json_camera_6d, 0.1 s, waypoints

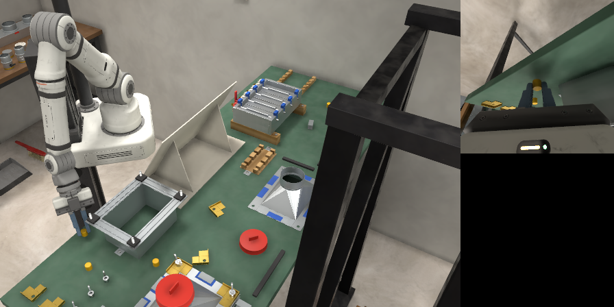R -452 235 1312, 24 95 21, 89 -30 34, 17. Base. Camera 1051, -1 -77 -64
{"arm": {"position": [-0.452, 0.235, 1.312], "rotation": [-0.388, -0.102, 0.916, 0.890, -0.299, 0.343], "gripper": 0.017}, "base": [0.000, 0.000, 0.000]}

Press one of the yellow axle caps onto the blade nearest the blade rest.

{"arm": {"position": [-0.452, 0.203, 1.286], "rotation": [-0.388, -0.102, 0.916, 0.890, -0.299, 0.344], "gripper": 0.000}, "base": [0.000, 0.000, 0.001]}
